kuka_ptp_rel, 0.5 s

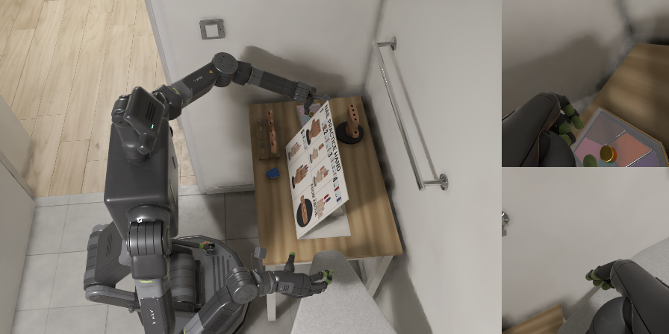R joints -1 47 14 137 -142 61 -93, 449 -283 293, 56 64 -52, 78 -62 8, 96, tips 15 -12 123, 21 106 124, 4 106 125, -13 107 122, -28 104 102. L joints 79 48 -102 58 51 -62 96, 595 508 59, 4 1 -100, -42 -91 -2, 22, tips 17 -21 106, 17 -72 108, 6 -44 74, -10 -40 64, -22 -39 59. Torso joints 289. Base. Camera 290 -790 1525, 2 57 -82, 99 -9 -5

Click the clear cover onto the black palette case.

R: PTP_REL {A1 0.01, A2 0.01, A3 -0.01, A4 -0.06, A5 0.02, A6 -0.03, A7 -0.02}
L: PTP_REL {A1 1.57, A2 12.97, A3 0.36, A4 28.90, A5 -25.66, A6 -7.35, A7 24.60}
L: GRIP(22.2)
L: SET_ring({ring_x 0.0, ring_y 0.0, ring_z 1.2})
